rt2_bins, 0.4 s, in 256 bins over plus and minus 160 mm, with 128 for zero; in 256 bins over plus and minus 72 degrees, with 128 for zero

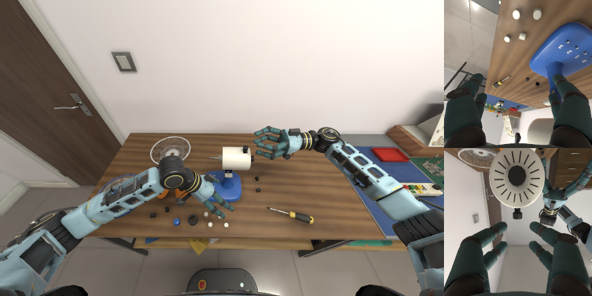R 497 -130 317, 1 100 -7, -100 1 0, 35, tips 19 -25 131, 19 26 131, -19 27 131, -19 -26 131. L 369 10 171, 8 -54 -84, 91 39 -16, 109, tips 19 63 131, 19 -63 131, -19 -63 131, -19 62 132. Base. Head 0 47. Camera 133 -1 681, 68 0 -73, 0 -100 0

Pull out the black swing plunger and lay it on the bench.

0 128 128 128 128 128 128 180 128 126 128 128 129 129 128 128 129 128 127 129 152 130 164 129 167 181 4 128 128 128 128 128 128 128 128 128 128 128 128 128 128 128 128 128
